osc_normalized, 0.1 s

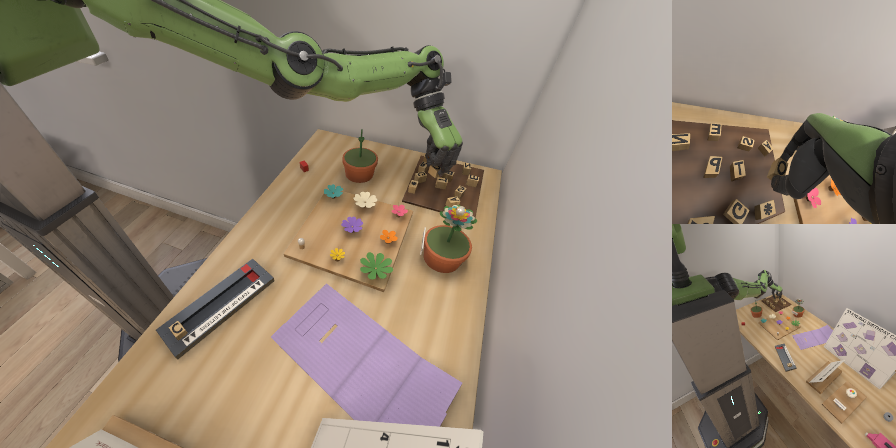R 387 -695 96, -4 2 -100, -57 -82 0, 12, tips 15 27 124, 15 64 125, 7 45 64, -10 42 57. Base. Camera -267 -744 565, 61 30 -74, 43 -90 -1

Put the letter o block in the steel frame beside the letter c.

[-0.002, 0.000, 0.062, 0.000, 0.000, 0.000, 1.00, 0.000, 0.000, 0.000, 0.000, 0.000, 0.000, 0.000, 0.000, 0.000, 0.000, 0.000, 0.000, 0.000, 0.000, 0.000]
